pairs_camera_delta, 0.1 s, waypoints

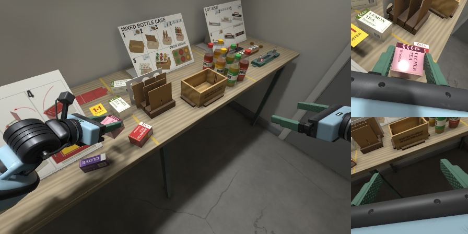R 336 -13 469, -43 -26 86, 88 -34 33, 110. L -213 15 517, 37 -16 91, 90 31 -31, 54. Base. Head 0 46. Camera 528, 0 -70 -72

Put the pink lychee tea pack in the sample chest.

R: position x=+0 y=-1 z=+0 rotation rx=+0.0 ry=+0.1 rz=+0.0 | L: position x=-6 y=+2 z=-3 rotation rx=+0.0 ry=+0.3 rz=+0.3 grip=-2 | base forward=+0 left=+0 turn_left=+0.0 | head pan=-0.1 tilt=+0.0
